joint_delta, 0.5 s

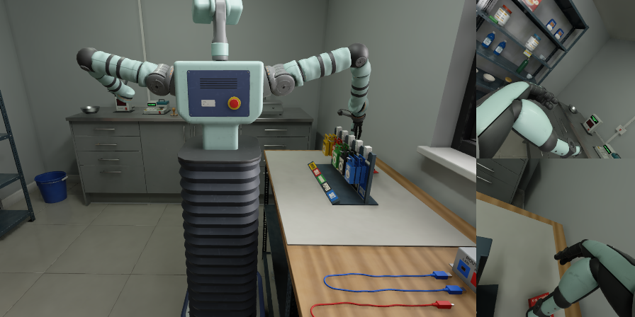R joints 28 113 -82 95 89 -11 51, 267 -664 163, -4 10 -99, 77 -63 -9, 81, tips 13 -9 104, 18 85 106, 3 86 105. L joints 28 108 -59 112 143 70 22, 459 596 392, 100 0 -1, 0 -100 -1, 65, tips 13 0 104, 18 -78 105, 3 -78 105. Torso joints 392. Base. Camera -1145 -86 538, 94 1 -33, 1 -100 0

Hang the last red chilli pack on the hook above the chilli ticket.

R457453444426356660661500i500501500m500500500 L500500500500500501499501t500500500i500500500m500500500 B500500500
